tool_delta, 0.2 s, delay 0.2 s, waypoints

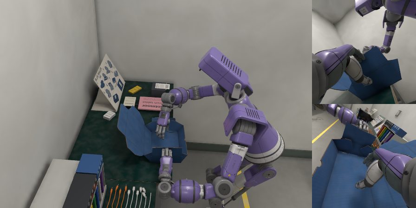R 104 1192 1365, 6 99 -12, -39 -9 -92, 69, tips 16 5 124, 21 90 126, 4 88 126, -12 85 122. L 117 1181 1140, 4 47 88, -2 88 -47, 70, tips 15 -5 124, 22 -90 126, 4 -90 125, -12 -90 122. Base. Camera 2065, 2 58 82, 100 -4 0

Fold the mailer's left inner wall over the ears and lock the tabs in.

R499484454464541533527t499483499i500515499m500518500r500522499 L500500500500500500499t500500500i499500500m500500500r500500500 B500500500
